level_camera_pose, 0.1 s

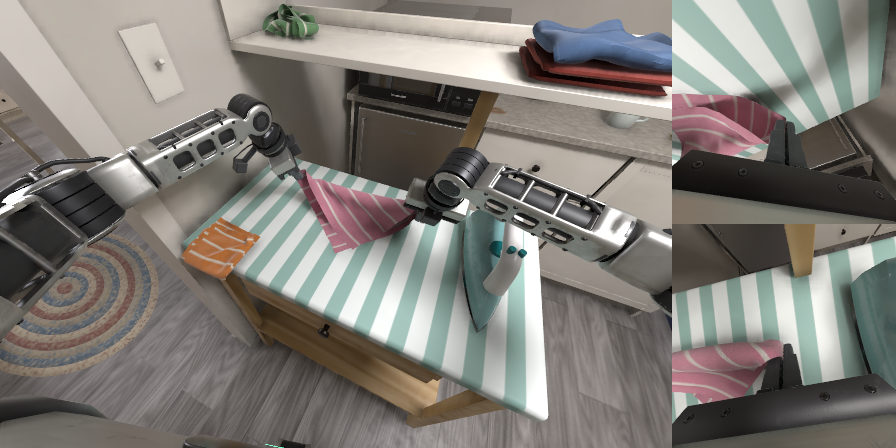R 200 428 399, 5 91 41, 93 11 -35, 2. L -99 399 522, 27 90 35, -34 -25 91, 2. Base. Head 9 49. Camera 1354, 0 75 66, 100 0 0
R550607350505591541593511465002 L475600381527590535466475591002 B500500500 E500500

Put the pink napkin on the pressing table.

R550607350505591541592512462000 L475600381527590535464475590000
